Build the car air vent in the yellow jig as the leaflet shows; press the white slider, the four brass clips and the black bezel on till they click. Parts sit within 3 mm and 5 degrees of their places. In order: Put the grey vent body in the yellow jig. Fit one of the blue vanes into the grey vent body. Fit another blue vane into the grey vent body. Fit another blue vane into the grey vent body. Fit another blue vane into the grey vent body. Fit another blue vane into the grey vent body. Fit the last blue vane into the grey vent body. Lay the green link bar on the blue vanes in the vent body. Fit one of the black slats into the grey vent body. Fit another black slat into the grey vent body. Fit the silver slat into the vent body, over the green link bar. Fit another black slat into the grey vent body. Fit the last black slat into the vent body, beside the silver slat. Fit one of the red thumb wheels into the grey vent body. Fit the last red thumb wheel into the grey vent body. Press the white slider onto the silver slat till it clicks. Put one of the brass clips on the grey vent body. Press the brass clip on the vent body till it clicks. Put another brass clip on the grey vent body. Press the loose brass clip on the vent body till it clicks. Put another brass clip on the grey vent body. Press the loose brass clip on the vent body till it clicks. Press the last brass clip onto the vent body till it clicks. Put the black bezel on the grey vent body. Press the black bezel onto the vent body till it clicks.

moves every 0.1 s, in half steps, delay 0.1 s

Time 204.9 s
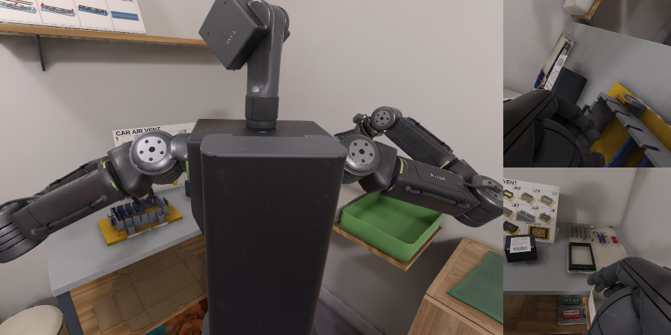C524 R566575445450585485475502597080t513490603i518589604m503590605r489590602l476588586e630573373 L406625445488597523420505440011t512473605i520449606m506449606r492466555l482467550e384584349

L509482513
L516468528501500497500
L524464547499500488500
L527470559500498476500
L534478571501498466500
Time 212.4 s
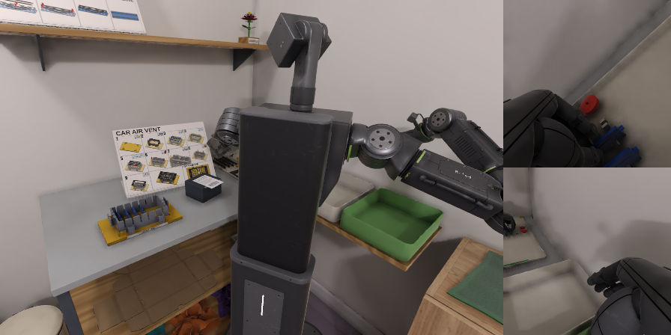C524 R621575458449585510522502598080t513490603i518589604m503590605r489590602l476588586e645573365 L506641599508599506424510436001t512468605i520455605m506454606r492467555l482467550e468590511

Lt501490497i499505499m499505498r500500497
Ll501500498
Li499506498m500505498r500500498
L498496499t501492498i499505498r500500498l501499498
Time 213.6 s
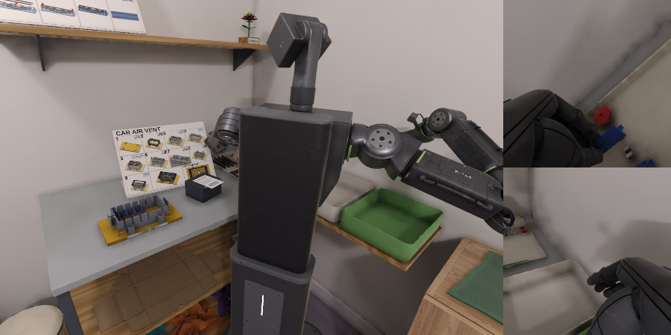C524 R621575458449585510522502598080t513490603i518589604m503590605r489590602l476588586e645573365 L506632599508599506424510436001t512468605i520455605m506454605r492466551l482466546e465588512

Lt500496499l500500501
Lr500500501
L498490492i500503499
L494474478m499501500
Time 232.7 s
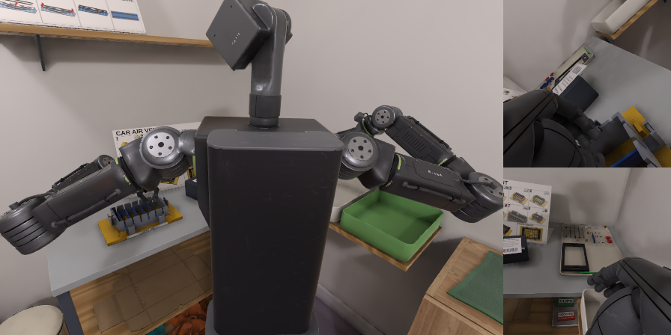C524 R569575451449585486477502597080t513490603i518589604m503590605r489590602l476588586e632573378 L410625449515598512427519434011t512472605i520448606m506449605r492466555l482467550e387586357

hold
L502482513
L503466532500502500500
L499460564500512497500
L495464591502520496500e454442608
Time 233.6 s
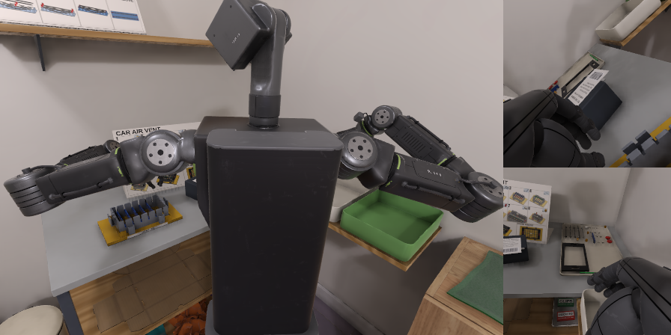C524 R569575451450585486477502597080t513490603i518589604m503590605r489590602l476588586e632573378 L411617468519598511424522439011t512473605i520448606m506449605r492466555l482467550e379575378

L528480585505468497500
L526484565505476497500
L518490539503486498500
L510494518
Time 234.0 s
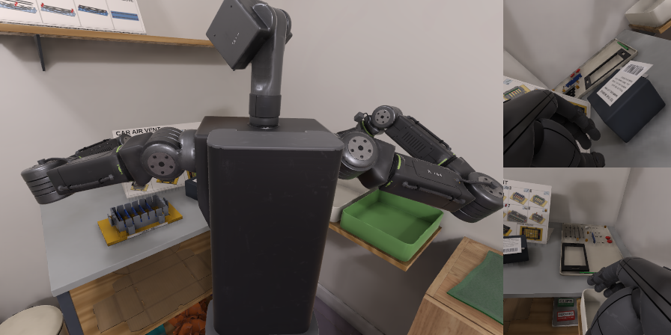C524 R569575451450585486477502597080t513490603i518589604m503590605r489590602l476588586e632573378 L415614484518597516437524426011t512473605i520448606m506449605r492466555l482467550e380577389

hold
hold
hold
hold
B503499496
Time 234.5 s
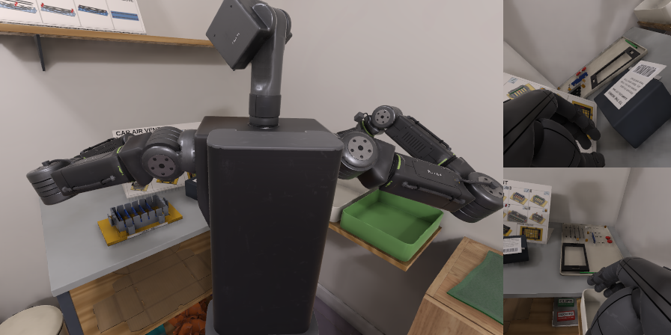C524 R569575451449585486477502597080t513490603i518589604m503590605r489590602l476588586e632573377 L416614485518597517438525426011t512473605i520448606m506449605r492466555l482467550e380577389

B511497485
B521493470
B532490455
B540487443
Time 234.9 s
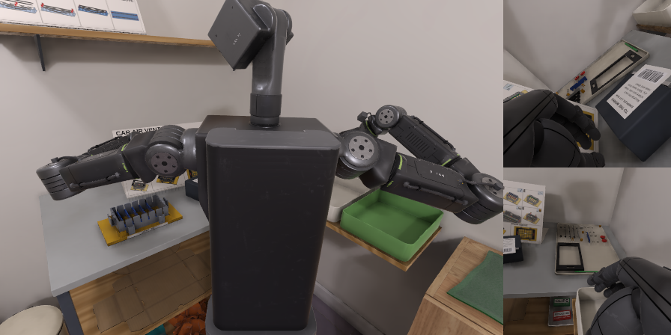C524 R573575451449585489481501598080t513490603i518589604m503590605r489590602l476588586e633573376 L422613493520597517435526429011t512473605i520448606m506449605r492466555l482467550e383578400

B546484435
B548483432
B548483432
B544484436
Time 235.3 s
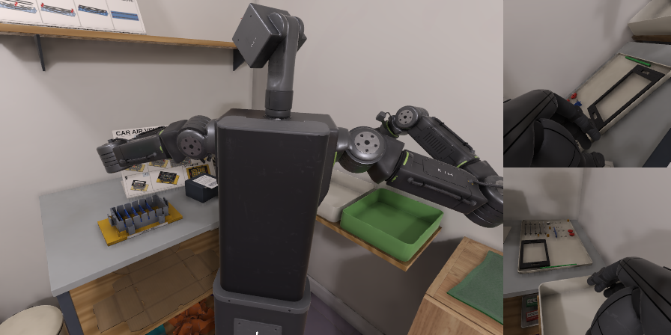C524 R595575458448585498500502600080t513490603i518589604m503590605r489590602l476588586e639573372 L454614527522597512422525442011t512473605i520448606m506449605r492466555l482467550e397578442

B538487445
B530490457
B520494472
B509497487
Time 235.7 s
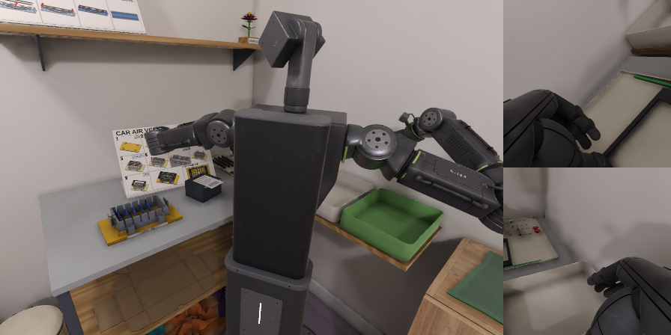C524 R615576459448585507517502599080t513490603i518589604m503590605r489590602l476588586e643574366 L488614551523597508414525456011t512473605i520448606m506449605r492466555l482467550e417577476

hold
hold
hold
hold
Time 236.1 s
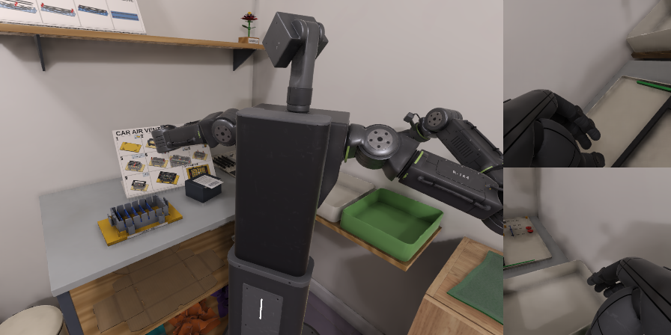C524 R617575457448585509519502598080t513490603i518589604m503590605r489590602l476588586e644574365 L492613553524597508413525458011t512473605i520448606m506449605r492466555l482467550e420577480

hold
hold
hold
L508502518499498502500
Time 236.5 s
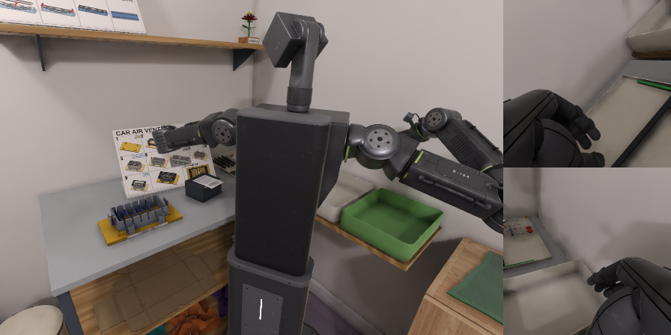C524 R617576458448585508519502598080t513490603i518589604m503590605r489590602l476588586e644573365 L493614553524597508413525458011t512473605i520448606m506449605r492466555l482467550e420577480

L520508542498496503500
L535516574497492505500
L546520595498488508500
L552522609497486510500
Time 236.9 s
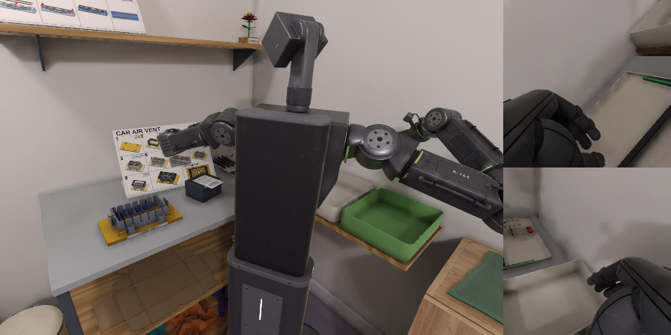C524 R617575458448585509519502598080t513490603i518589604m503590605r489590602l476588586e644573365 L495615559522597507413523456011t512473605i520448606m506449605r492466555l482467550e426583485

L553524615497484512500
L547530618497482512500
L533540614499478513500
L503552590499476513500
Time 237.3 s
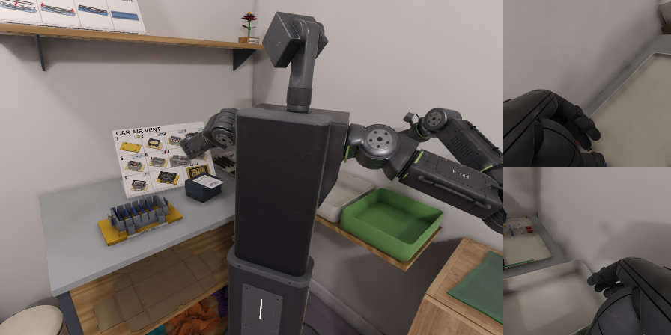C524 R617575458448585509519502598080t513490603i518589604m503590605r489590602l476588586e644573365 L504621581516599505417516447011t512473605i520448606m506449605r492466555l482467550e449588502

L475560562502474513500
L470556543
L479548532501490505500
L492530521
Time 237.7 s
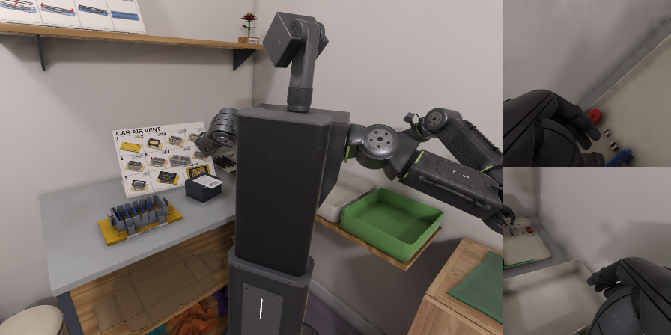C524 R618575458448585509519502598080t513490603i518589604m503590605r489590602l476588586e644573365 L502629592509599506423511438011t512473605i520448606m506449605r492466555l482467550e456589506

hold
L501504503502498501500
hold
hold
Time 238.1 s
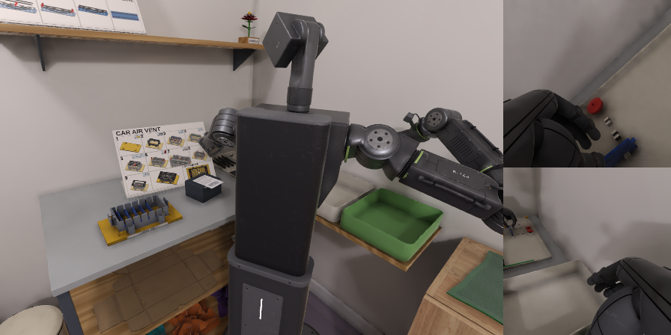C524 R618576458448585508519502598080t513490603i518589604m503590605r489590602l476588586e644573365 L501633594508599506423510436011t512473605i520448606m506449605r492466555l482467550e460588507

hold
L498516499
L497532498
L497542498
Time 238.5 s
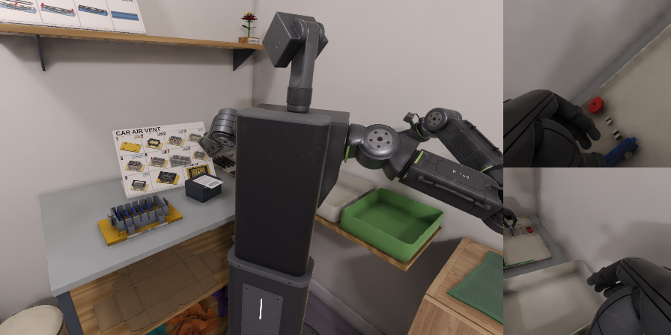C524 R617575458448585509519502598080t513490603i518589604m503590605r489590602l476588586e644573365 L501634595508599507424510436011t512473605i520448606m506449605r492466555l482467550e460589507

L498538499
L499526497
hold
hold
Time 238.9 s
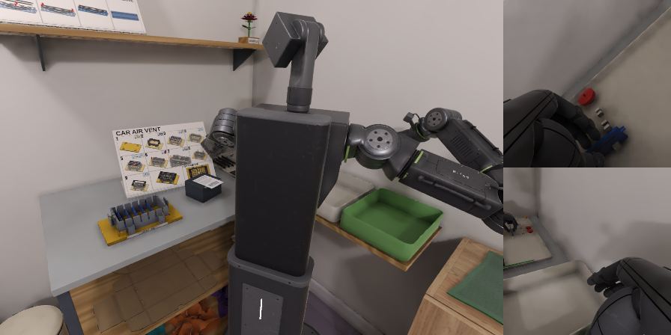C524 R617575458448585509519502598080t513490603i518589604m503590605r489590602l476588586e644573365 L501640595508599507424511436011t512473605i520448606m506449605r492466555l482467550e462590507

hold
Lt500496500i500504500m500503500
Lt500494500i500506500m500505500
Lt500494500i500507500m500505500
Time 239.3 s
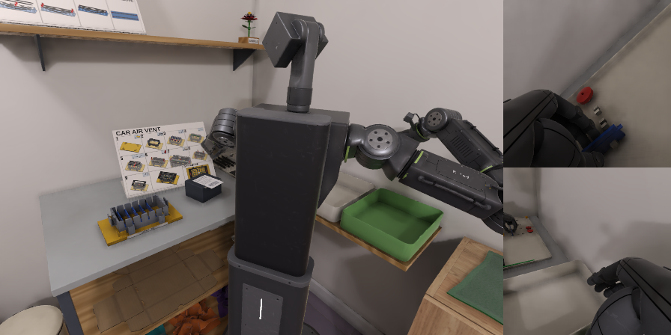C524 R617575458448585509519502598080t513490603i518589604m503590605r489590602l476588586e644573365 L501641594508599507424510436006t512470605i521451606m506452606r492466555l482467550e462591507

Lt500494500i499507500m500506500
Lt501497499i499502499m499501499
Lt501493497i499504498m499503498r500500499l500500499
Lt502489495i499504497m499504497r500500497l501500498
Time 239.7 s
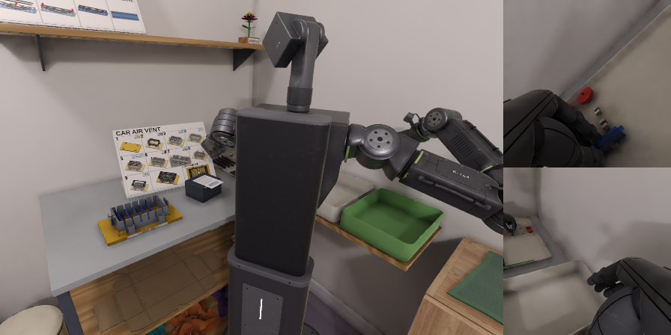C524 R617575458448585509519502598080t513490603i518589604m503590605r489590602l476588586e644573365 L501641594508599507424510436001t512468605i520454606m505454606r492466555l482467550e462591507

Lt501490496
Lt501490497i499505498l501499498
Lt501491497m500505498r500500498l501500498
Lr500500498
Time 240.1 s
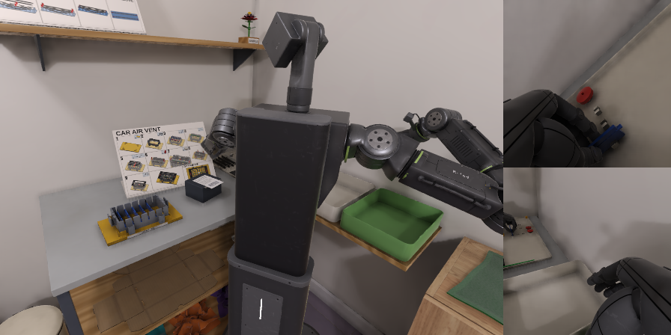C524 R617575458448585509519502598080t513490603i518589604m503590605r489590602l476588586e644573365 L501641594508599507424510436000t512467604i521454605m505454605r492466552l483467548e462591507

L499488497t501493498m500504499r500500498l500500498
L499470497t500494498i499504499m500503499r500500498l500500498
L498456499t500495499r500499498
L498450499t500495499i499502500m500502499r500499499l500499499
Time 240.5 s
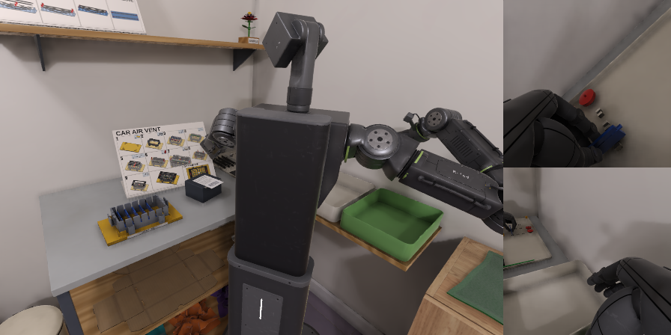C524 R617575458448585508519502598080t513490603i518589604m503590605r489590602l476588586e644573365 L501638594508599507424510436000t512467605i521455605m506454606r492466550l482467546e461590507

L501458498t501496499r500499501l500499500
Ll500499501
Lr500500502
Lt500496499l500500502
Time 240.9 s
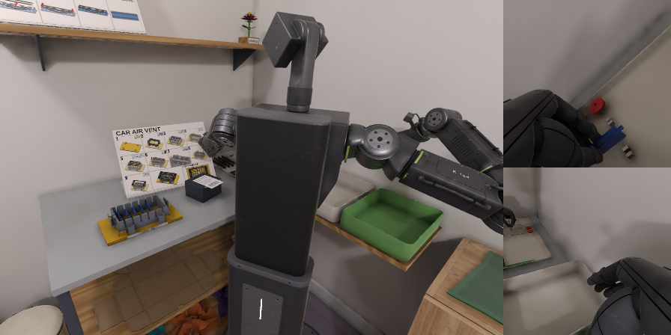C524 R617575458448585509519502598080t513490603i518589604m503590605r489590602l476588586e644573365 L501632594508599507424510436001t512468605i520454606m506454606r492465550l482466546e459588507

hold
Lr500501501
L498496496
L495482485i500501499
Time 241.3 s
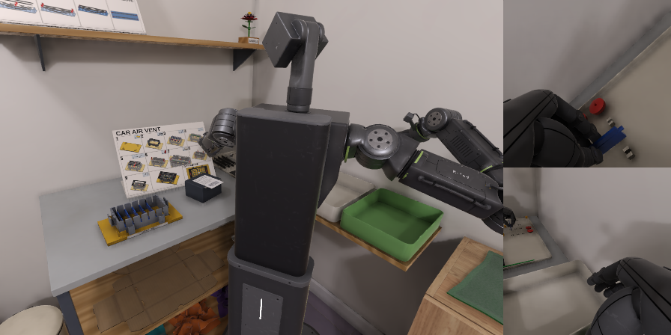C524 R617575458448585509519502598080t513490603i518589604m503590605r489590602l476588586e644573365 L501632594508599507424510436001t512468605i520455606m506454606r492466552l482466547e459588507

L489466468501500498500
L480458439501506491500e421502461
L471454411501512482500r500500501
L464458391503518476500
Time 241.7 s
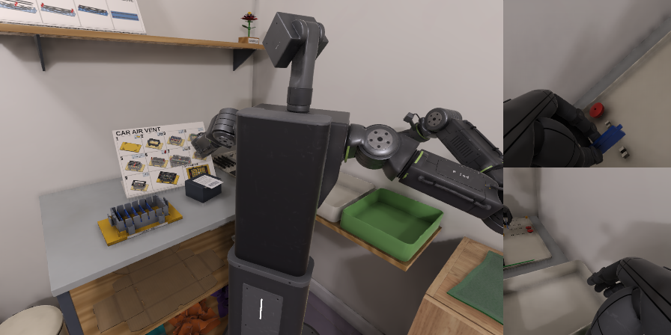C524 R618576458448585508519502598080t513490603i518589604m503590605r489590602l476588586e644573365 L499627589510599508423513437001t512468605i521454605m506454606r492466552l482466547e452589504

L462462383503522472500
L460464379501524470500
L461466377499524469500
L461466377500524468500
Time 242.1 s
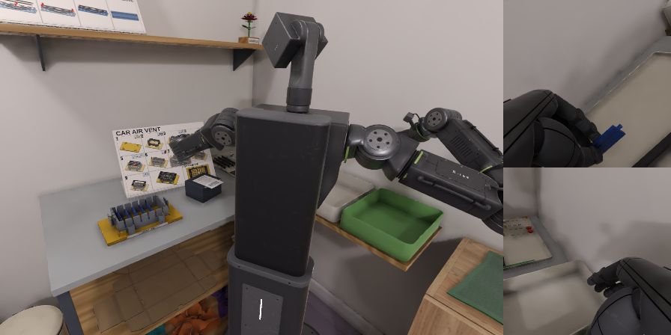C524 R617575458448585509519502598080t513490603i518589604m503590605r489590602l476588586e644574365 L493621569526596508419526447001t512468605i521454605m506454606r492466553l482466547e433588490

L463464378500524468500
L463464381502524469500
L463466381502524469500
L465468386501522470500
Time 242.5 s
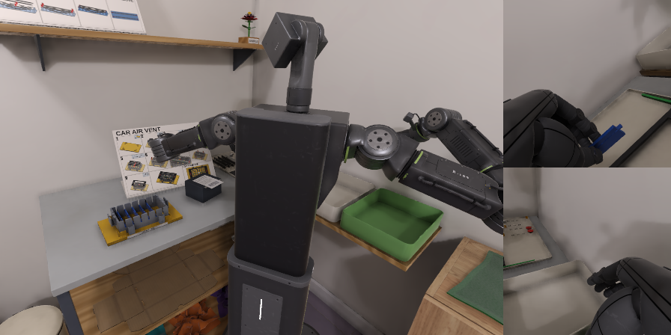C524 R617575458448585508519502598080t513490603i518589604m503590605r489590602l476588586e644573365 L488615549543590505419541458001t512468605i521454605m506454606r492466553l482466547e420584474

L465470394500520472500
L471476416501516479500
L478484438500512484500
L486492464
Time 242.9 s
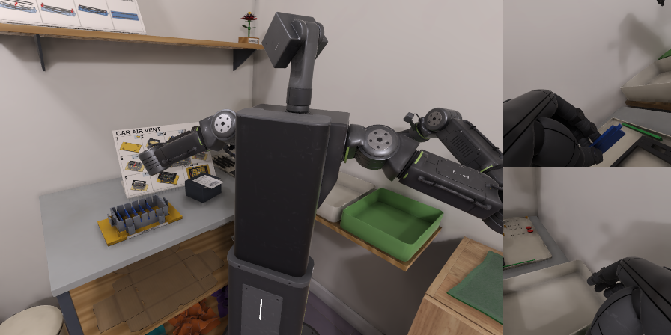C524 R617575458448585509519502598080t513490603i518589604m503590605r489590602l476588586e644573365 L483610532556583501422553467001t512468605i521454605m506454606r492466553l482466547e416589458

hold
hold
L498498499500502500500
hold
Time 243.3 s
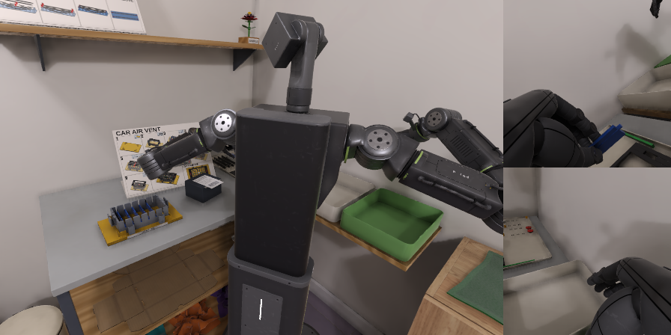C524 R617575458448585508519502598080t513490603i518589604m503590605r489590602l476588586e644573365 L482609529559581499423556469001t512468605i521454605m506454606r492466553l482466547e417591454

hold
B497501504
B488502516
R498498496 B475504533
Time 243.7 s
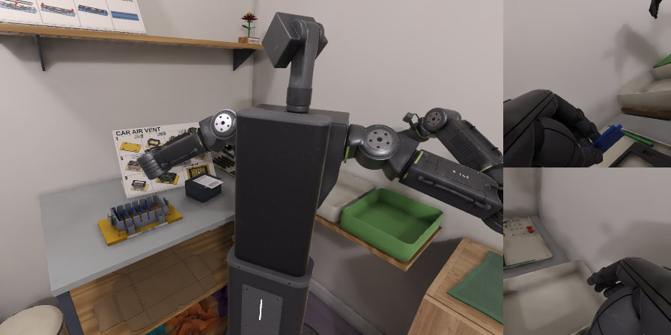C524 R617576459448585508518502598080t513490603i518589604m503590605r489590602l476588586e644573366 L480609529558581499423555468001t512468605i521454605m506454606r492466553l482466547e416591454

B462506548
B454508559
B449508565
B449508566
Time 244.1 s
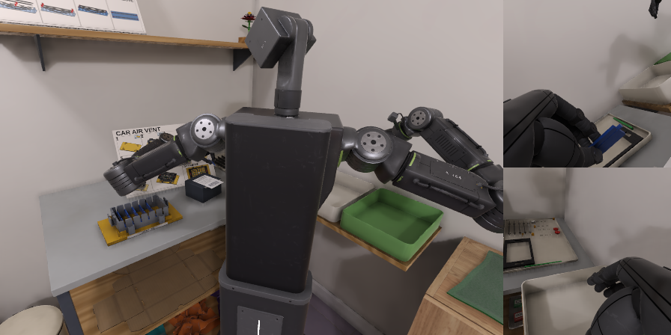C524 R599575456448585500503502600080t513490603i518589604m503590605r489590602l476588586e641574368 L453609504558581509429556457001t512468605i521454605m506454606r492466553l482466547e404591425

B452507561
B460506552
B470505539
B483503523
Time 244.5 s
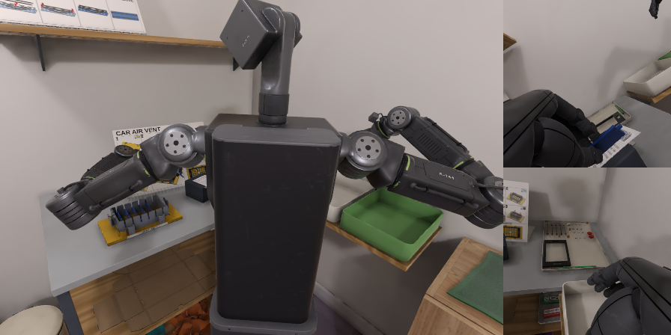C524 R580575450449585491486502599080t513490603i518589604m503590605r489590602l476588586e637573372 L428609473556581519437556445001t512468605i521454605m506454606r492466553l482466547e392591385

hold
hold
hold
hold
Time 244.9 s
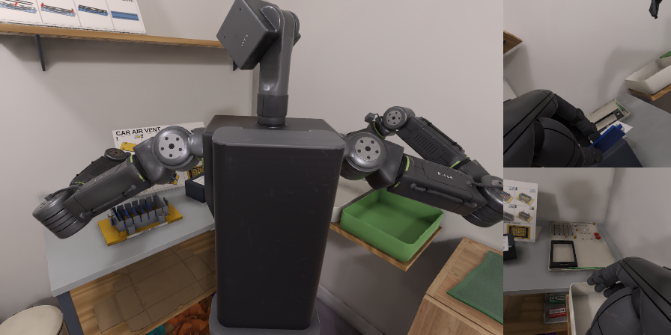C524 R578576451449585489483502599080t513490603i518589604m503590605r489590602l476588586e636573373 L425609469555581520439555444001t512468605i521454605m506454606r492466553l482466547e391591376

hold
L491508482502498506500
L483522470506494513500
L474538452509490524500
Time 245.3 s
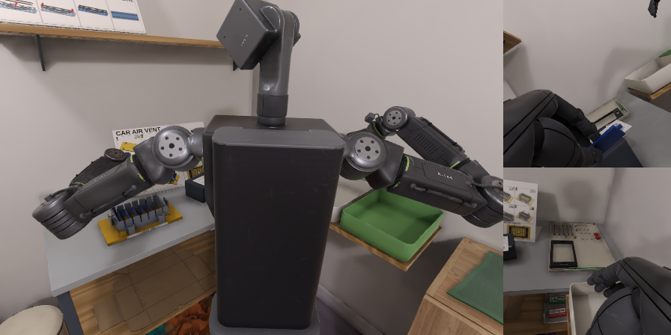C524 R577575450449585490483502599080t513490603i518589604m503590605r489590602l476588586e636573373 L424610468554582521438555444001t512468605i521454605m506454606r492466553l482466547e391591375

L467548439511488530500
L465552434510488528500
L467550439507490525500
L471544451
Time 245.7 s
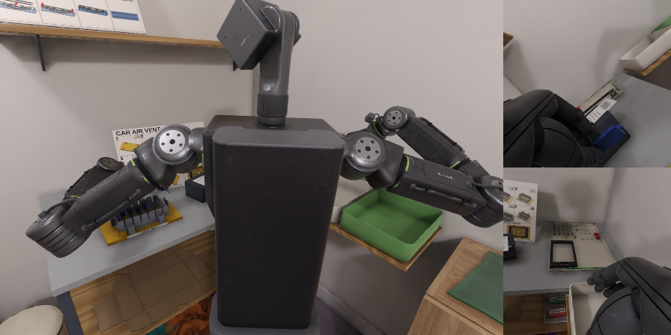C524 R578575450449585490483502599080t513490603i518589604m503590605r489590602l476588586e636573373 L419618458539587529434548442001t512468605i521454605m506454606r492466553l482466547e396594363

L478536463e518502468
L487524480
hold
L497504497
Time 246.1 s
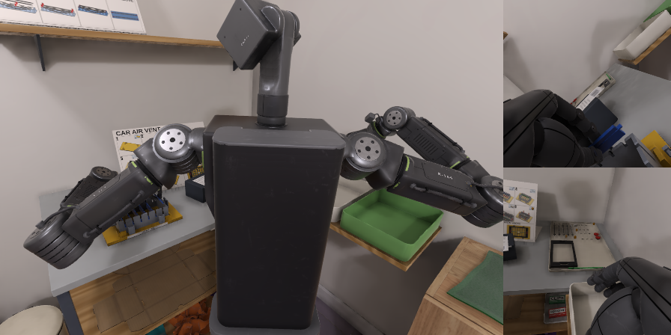C524 R578575450449585490483502599080t513490603i518589604m503590605r489590602l476588586e636573373 L415624453534589531433546442001t512468605i521454605m506454606r492466553l482466547e400595357

hold
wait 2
L502502499505500503500
L502506499509502508500
L500510500
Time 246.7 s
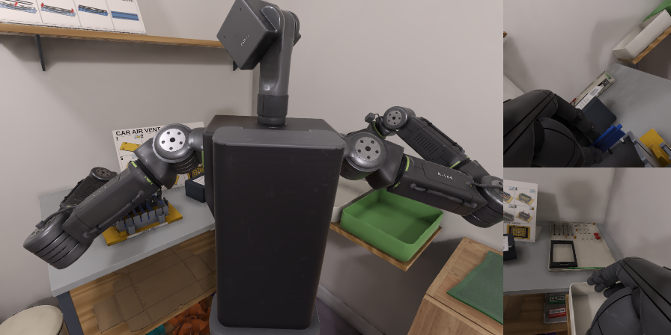C524 R578575450449585490483502599080t513490603i518589604m503590605r489590602l476588586e636573373 L415624452534589531433546442001t512468605i521454605m506454606r492466553l482466547e401595356

L500512500
L500518500
L499524498
L502522499
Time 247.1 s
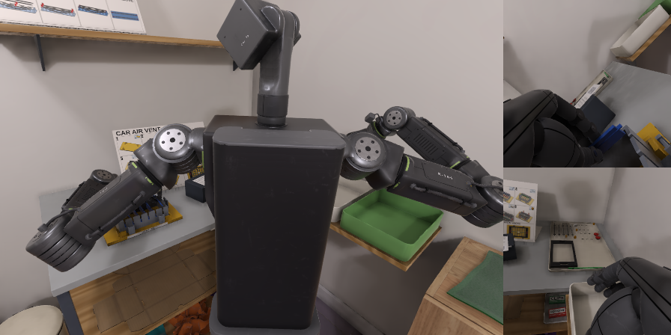C524 R578575450449585490483502599080t513490603i518589604m503590605r489590602l476588586e636573373 L415626453531589534431546444001t512468605i521454605m506454606r492466553l482466547e402596356

L502516499501498502500
L503510500501496502500
L503506500501496502500
L502508499
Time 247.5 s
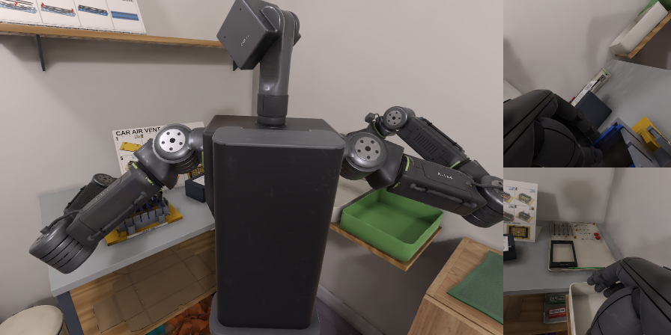C524 R578575450449585490483502599080t513490603i518589604m503590605r489590602l476588586e636573373 L415630453530589534431545444001t512468605i521454605m506454606r492466553l482466547e403597356

L500512500
L499516498
L499516498499500498500
L499512498
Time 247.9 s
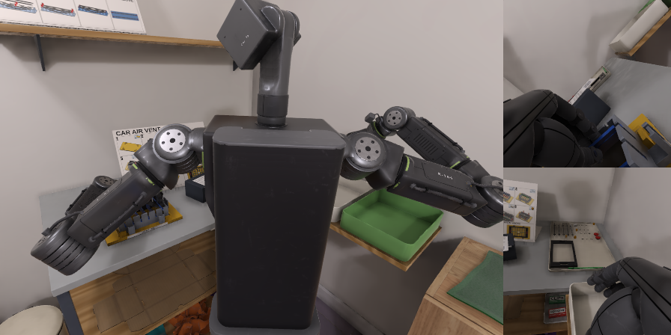C524 R578575450449585490483502599080t513490603i518589604m503590605r489590602l476588586e636573373 L415632453530589535431545443001t512468605i521454605m506454606r492466553l482466547e404598356

hold
hold
hold
Lt501498500i500501500m500501500
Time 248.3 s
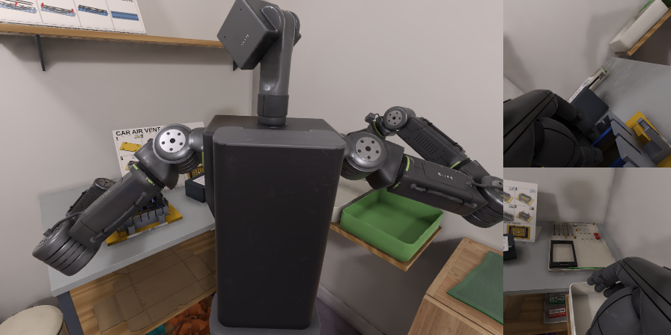C524 R578575450449585490483502599080t513490603i518589604m503590605r489590602l476588586e636573373 L415633453531589535432546443001t512467605i521453606m506454606r492466553l482466547e404599356

Lt500501500i500501500m500501500
Li500499500m500499500
Lt500502500i500498500m500498500
Lt500502500i500497500m500497500
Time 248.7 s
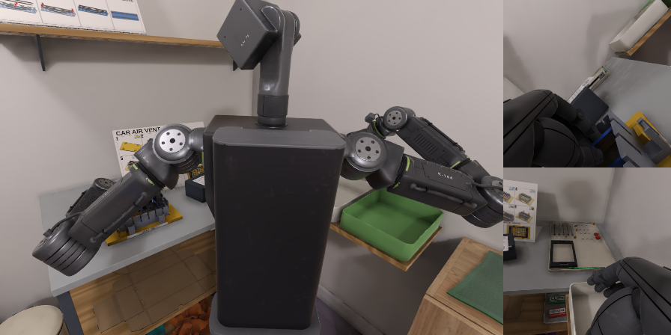C524 R578575450449585490483502599080t513490603i518589604m503590605r489590602l476588586e636573373 L415633453531589535432546443002t512468605i521453606m506453606r492466553l482466547e404599356

Lt500503500i500497500m500496500
Lt500504500i500497500m500494500r500500501l500500501
L501500502i499498499m500494500r500500502
Lt500502499m499494500l500501502
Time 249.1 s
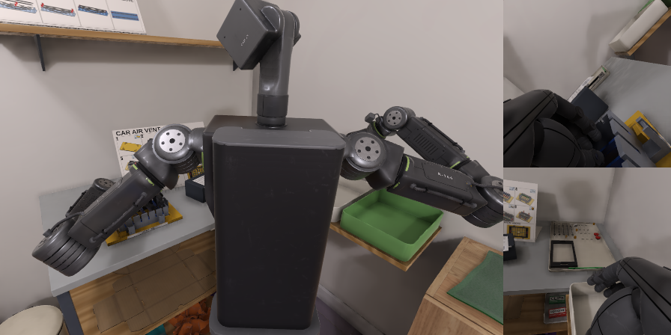C524 R577575450449585490483502599080t513490603i518589604m503590605r489590602l476588586e636573373 L415633452531589534432546443009t512472605i521449606m506451604r492466554l482466548e404599356

Lm499494501
hold
Lm500494502
L501490502m500494503
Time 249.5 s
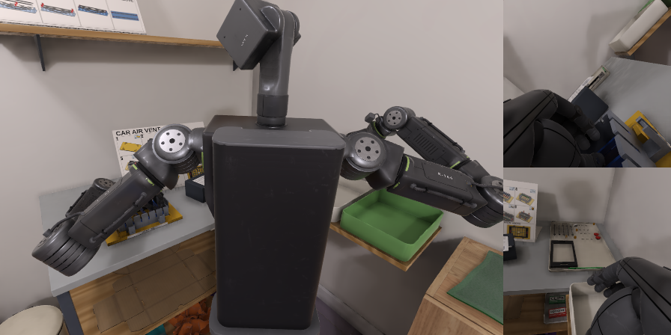C524 R577575450449585490483502599080t513490603i518589604m503590605r489590602l476588586e636573373 L415633452531589534432546443011t512473604i520449605m505450603r492466555l482467550e404599356

L501474502
L503460500m501495503e488482497
L503454500
L502462499m500503499
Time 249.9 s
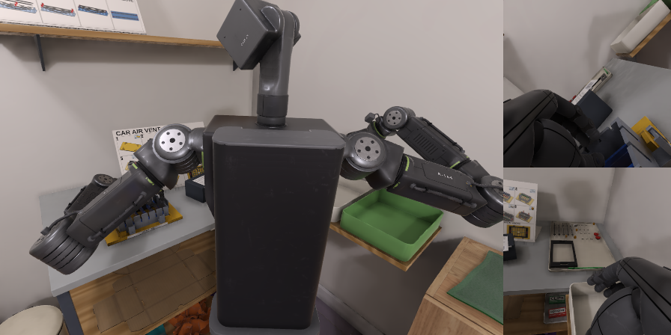C524 R578575450449585490483502599080t513490603i518589604m503590605r489590602l476588586e636573373 L415629453530589534432545443014t512473604i520449605m505444607r492466555l482467550e403598356

Lm500504498
hold
hold
Lm500501500
